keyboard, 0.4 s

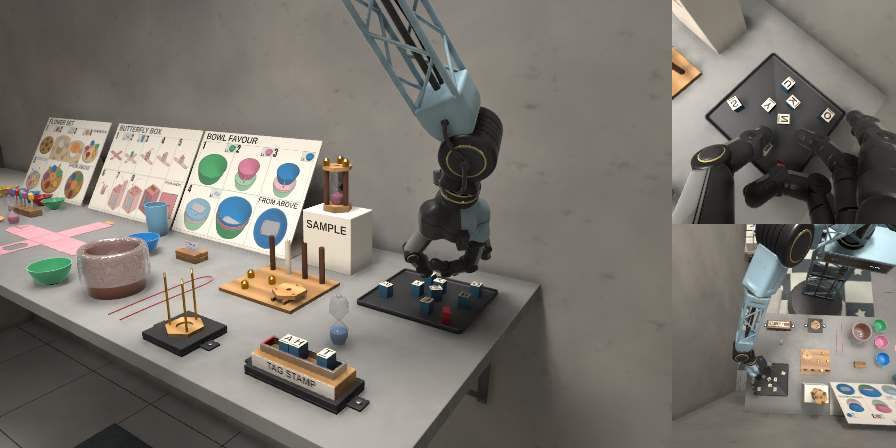R 189 337 856, 0 87 50, 100 -4 7, 28, tips 0 -27 176, 30 91 178, 0 25 178, -30 -25 119. Base. Camera 423, 0 29 96, 100 1 0

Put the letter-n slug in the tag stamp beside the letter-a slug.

> f17 w20
